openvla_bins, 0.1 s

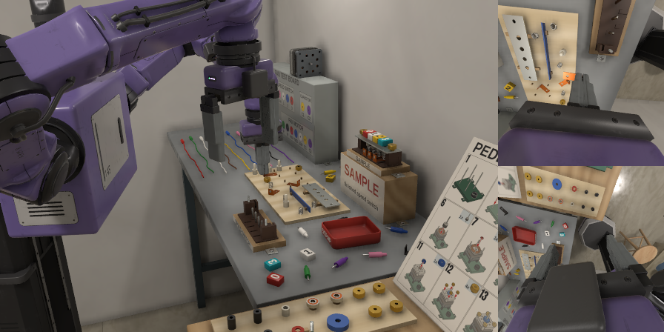R -7 -34 758, 7 94 34, -77 27 -58, 94. L 35 5 1228, 7 93 35, -98 13 -15, 1. Base. Camera 545, -6 -94 -35

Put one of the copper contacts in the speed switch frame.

128 128 128 128 128 128 255 121 135 112 127 124 127 0 128 128 128
